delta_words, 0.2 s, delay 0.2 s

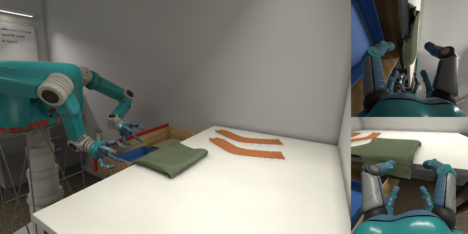R -238 362 867, 92 17 -36, -37 70 -61, 74, tips 0 -44 123, 44 0 123, 0 43 123, -44 0 123. L -197 339 1086, 74 20 -64, 57 -69 44, 81, tips 0 47 123, 47 0 123, 0 -47 123, -47 0 123. Base. Camera 1177, 0 21 98, 100 -2 0

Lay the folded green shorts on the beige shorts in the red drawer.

R right 4 down 7 away 7 cw 1 open 1t500500500i500500500m500500500r500500500 L right 21 down 18 near 39 tipnear 1 ccw 1 tipright 1 open 2t500501500i501500500m500500500r499500500 B500500500
